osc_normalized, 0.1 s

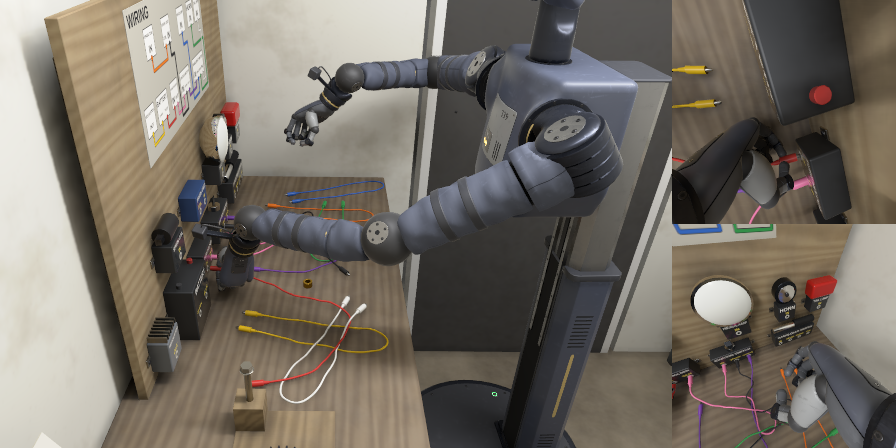R 522 -340 234, 27 47 -84, 69 -70 -17, 10, tips 18 29 107, 18 65 108, 6 43 75, -10 40 66, -21 39 60. L 703 -67 39, 43 -76 -48, -1 -53 85, 1, tips 16 -35 106, 18 -56 108, 6 -45 62, -10 -43 56, -22 -42 51. Base. Camera 466 983 781, -3 -86 -51, -100 3 1

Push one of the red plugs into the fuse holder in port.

[0.000, 0.000, 0.000, 0.000, 0.000, 0.000, 0.77, 0.000, 0.000, 0.000, 0.000, 0.000, 0.000, 0.000, 0.000, 0.000, 0.000, 0.000, 0.000, 0.000, 0.000, 0.000, 0.000, -0.002, 0.001, 0.000, 0.000, 0.000, 1.00, 0.002, -0.019, -0.013, 0.003, 0.016, -0.013, 0.000, 0.000, 0.000, 0.000, 0.000, 0.000, 0.000, 0.000, 0.000, 0.000, 0.000, 0.000]
